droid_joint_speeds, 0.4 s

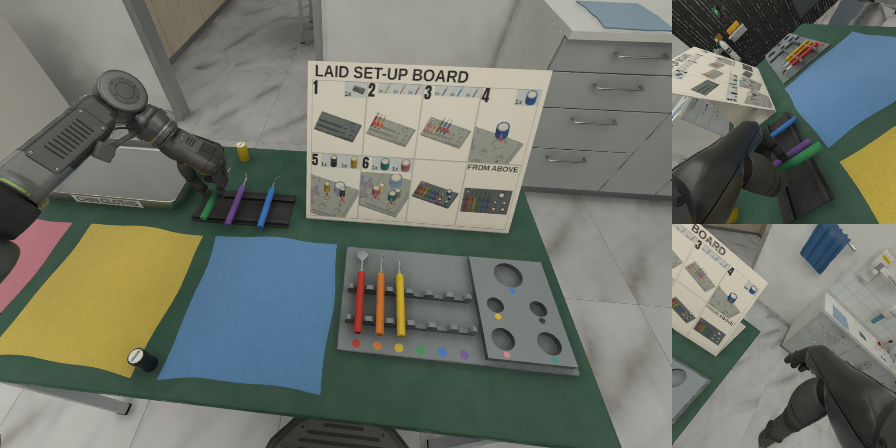R joints 22 101 0 108 95 -69 19, 410 -456 265, 0 0 -100, 100 0 0, 96, tips 15 -12 123, 21 106 124, 4 106 125, -13 107 122, -28 104 102. L joints 67 50 -57 70 106 -87 -75, 511 302 56, 0 0 -100, 1 100 0, 0, tips 15 -35 124, 16 -57 126, 7 -45 63, -10 -42 56, -22 -41 51. Torso joints 282. Base. Head 6 49. Camera 93 7 516, 62 7 -78, 10 -100 -1

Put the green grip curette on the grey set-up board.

[0.00, 0.00, 0.00, 0.00, 0.00, 0.00, 0.00, 0.00, 0.000, 0.000, 0.000, 0.000, 0.000, 0.000, 0.000, 0.000, 0.000, 0.000, 0.000, 0.000, 0.000, 0.000, 0.000, -0.16, 0.18, 0.04, 0.63, 0.00, 0.20, 0.38, 0.99, 0.000, 0.000, 0.000, 0.000, 0.000, 0.000, 0.000, 0.000, 0.000, 0.000, 0.000, 0.000, 0.000, 0.000, 0.000, 0.000, 0.000, 0.000, 0.000, 0.00, 0.00]
